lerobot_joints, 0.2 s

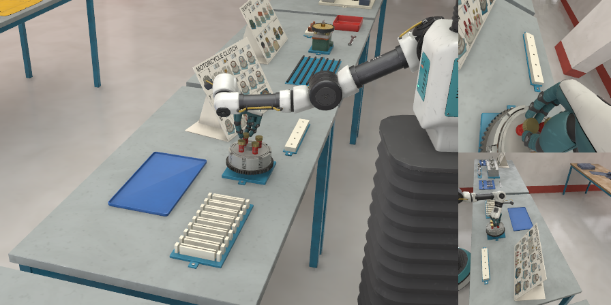R joints 54 2 31 -27 -110 130, 534 -350 129, 0 -1 -100, -71 -70 0, 16, tips 15 29 124, 23 60 125, 5 61 126, -10 43 56, -22 42 51. Torso joints 449. Base. Camera 482 1543 1054, 5 -88 -47, -100 -6 1
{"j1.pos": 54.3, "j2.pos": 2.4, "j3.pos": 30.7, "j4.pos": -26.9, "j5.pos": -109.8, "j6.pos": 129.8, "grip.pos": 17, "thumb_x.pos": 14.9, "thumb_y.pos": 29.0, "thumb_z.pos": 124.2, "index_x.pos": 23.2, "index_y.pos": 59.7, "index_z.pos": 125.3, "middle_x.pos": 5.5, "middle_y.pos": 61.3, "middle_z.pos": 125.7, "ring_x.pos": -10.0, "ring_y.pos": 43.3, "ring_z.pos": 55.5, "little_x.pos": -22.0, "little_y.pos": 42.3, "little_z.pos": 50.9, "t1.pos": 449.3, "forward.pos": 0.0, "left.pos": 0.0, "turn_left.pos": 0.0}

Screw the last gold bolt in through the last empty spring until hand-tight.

{"j1.pos": 53.5, "j2.pos": 2.3, "j3.pos": 32.3, "j4.pos": -26.9, "j5.pos": -110.2, "j6.pos": 128.5, "grip.pos": 2, "thumb_x.pos": 14.9, "thumb_y.pos": 40.0, "thumb_z.pos": 121.2, "index_x.pos": 22.2, "index_y.pos": 53.7, "index_z.pos": 123.3, "middle_x.pos": 5.5, "middle_y.pos": 53.2, "middle_z.pos": 122.7, "ring_x.pos": -10.2, "ring_y.pos": 43.6, "ring_z.pos": 55.4, "little_x.pos": -21.6, "little_y.pos": 42.3, "little_z.pos": 50.8, "t1.pos": 449.3, "forward.pos": -0.1, "left.pos": 0.0, "turn_left.pos": 0.0}
